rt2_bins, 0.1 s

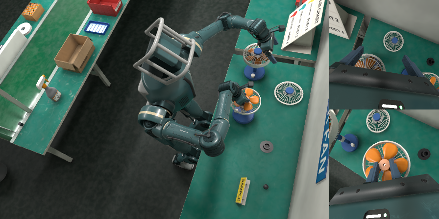R 402 83 216, 38 34 -86, 66 -75 0, 29. L 489 348 275, 50 6 -86, 11 -99 0, 110. Base. Camera 466 -595 1463, -32 36 -88, 92 34 -20

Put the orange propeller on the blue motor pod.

0 128 128 126 128 128 128 194 128 128 128 128 128 128 0 128 128 128
